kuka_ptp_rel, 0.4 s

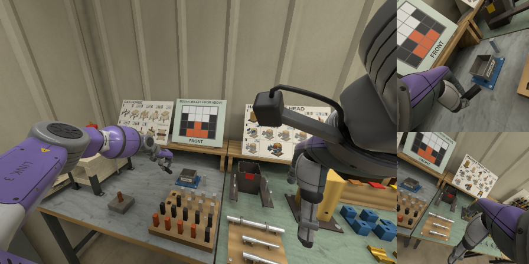R joints 151 29 -81 125 -93 98 -84, 409 -17 1103, 0 0 -100, 100 0 0, 96, tips 15 -12 123, 21 106 124, 4 106 125, -13 107 122. L joints -44 123 43 58 131 -27 -37, 635 499 849, 7 18 -98, -96 28 -1, 2, tips 16 -34 124, 16 -58 125, 6 -45 62, -10 -43 56. Torso joints 360. Base. Camera 188 46 1280, 82 46 -34, 49 -87 0

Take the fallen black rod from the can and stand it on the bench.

R: PTP_REL {A1 0.48, A2 -0.02, A3 0.38, A4 -0.21, A5 0.45, A6 0.27, A7 -0.17}
L: PTP_REL {A1 -0.96, A2 5.65, A3 -14.99, A4 -0.45, A5 1.61, A6 10.65, A7 20.11}
L: GRIP(0.0)
SET_torso({t1 -3.3})
